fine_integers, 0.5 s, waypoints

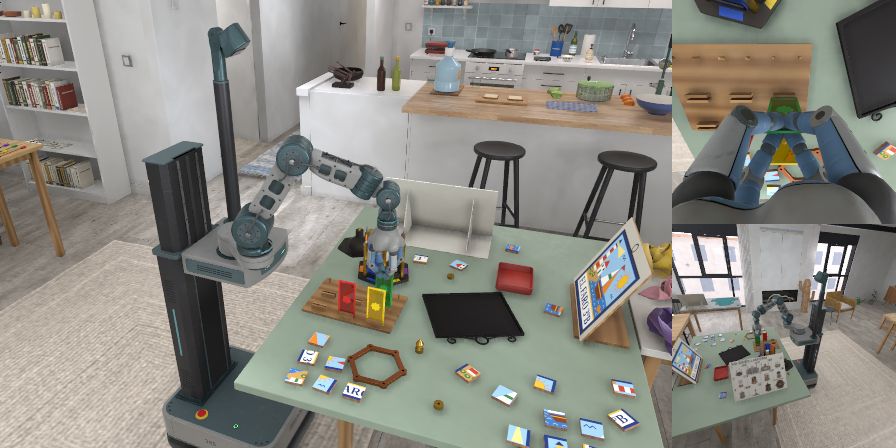R 577 14 951, 0 0 -100, 70 -72 0, 6, tips 0 -12 156, 12 0 157, 0 13 157, -13 0 157. Base. Camera 950 -1283 1801, -34 82 -45, 92 38 0
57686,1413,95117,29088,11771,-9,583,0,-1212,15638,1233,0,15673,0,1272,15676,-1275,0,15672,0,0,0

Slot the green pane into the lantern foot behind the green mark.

53450,6376,104052,27866,14487,-26,0,0,-180,15066,-421,0,14706,0,-423,14697,414,0,14695,7,1,-4
